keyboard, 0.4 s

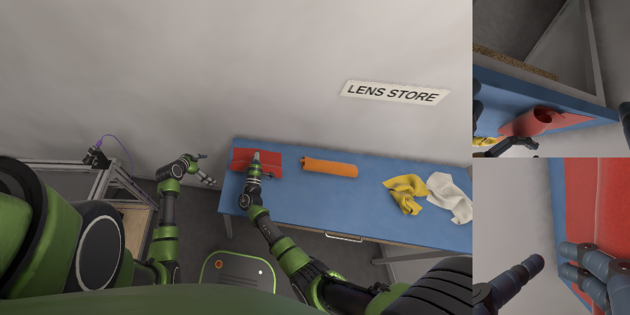R 94 796 483, 15 43 89, -7 90 -42, 12, tips 0 -15 145, 12 14 146, -12 14 146. L -130 832 437, 61 77 20, -31 0 95, 126, tips 0 75 145, 12 -74 147, -12 -74 147. Base. Camera 1710, 0 86 51, 100 0 0

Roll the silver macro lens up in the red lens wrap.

R> d1 w7 z3 middle 0 1 1
